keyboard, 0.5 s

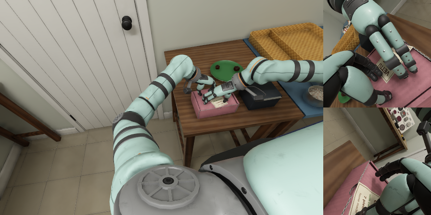R 174 537 418, -13 98 16, -99 -12 -7, 72, tips 12 -3 105, 18 81 105, 4 81 105. L 143 537 469, 7 100 5, -98 8 -19, 30, tips 12 -18 105, 17 -61 105, 4 -60 105. Base. Camera 614, -8 80 60, 100 9 0

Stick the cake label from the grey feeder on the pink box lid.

R> a9 f1 x12 thumb 0 2 0 L> z4 thumb -1 1 -1
